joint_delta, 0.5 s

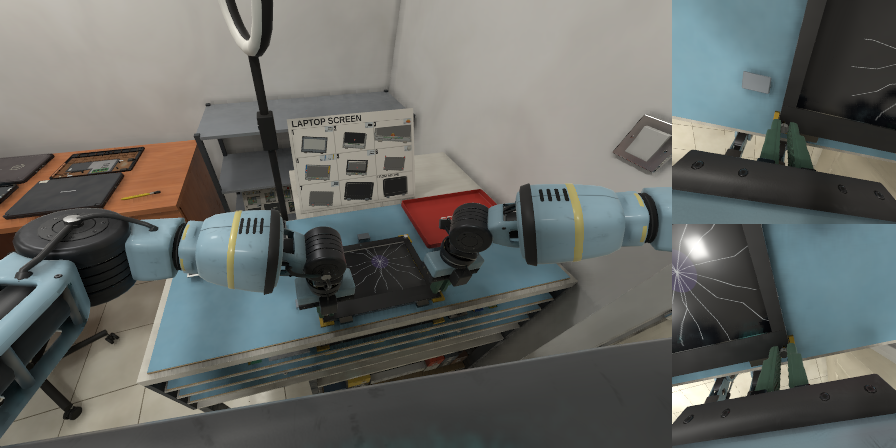R joints 104 56 -123 112 80 -62 53, 393 -305 46, 1 -1 -100, 8 -100 1, 11. L joints 90 8 -105 95 -102 76 -85, 370 -26 45, 1 1 -100, 8 -100 -1, 11. Torso joints 510. Base. Head -8 45. Camera 103 -11 588, 70 -10 -71, -14 -99 0

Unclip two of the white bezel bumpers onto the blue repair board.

R493444511400557507442489 L502548491542492492496489 T501 B500500500 E499500
